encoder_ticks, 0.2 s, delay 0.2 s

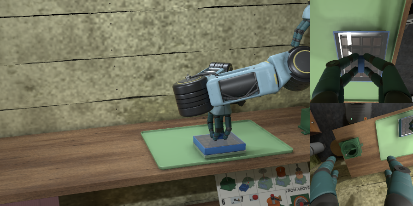R joints 130 -8 -112 48 137 -98 -38, 483 49 344, 0 0 -100, 0 100 0, 112, tips 19 -66 131, 19 66 131, -19 66 131, -19 -66 131. L joints -32 76 27 124 -105 91 -141, 350 398 56, 1 1 -100, -97 -23 -1, 9, tips 19 12 130, 19 -13 131, -19 -13 131, -19 12 130. Torso joints 699. Base. Camera -886 570 535, 96 3 -28, 2 -100 -4
3524,1958,771,2597,3603,929,1611,112,19,-66,131,19,66,131,-19,66,131,-19,-66,131,1682,2908,2350,3453,858,3084,449,9,19,12,130,19,-13,131,-19,-13,131,-19,12,130,699,0,0,2048

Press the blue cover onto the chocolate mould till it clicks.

3517,1944,769,2569,3602,920,1602,112,19,-66,131,19,66,131,-19,66,131,-19,-66,131,1682,2924,2312,3436,853,3047,449,0,19,-9,120,19,19,112,-19,18,112,-19,-18,113,698,0,0,2048
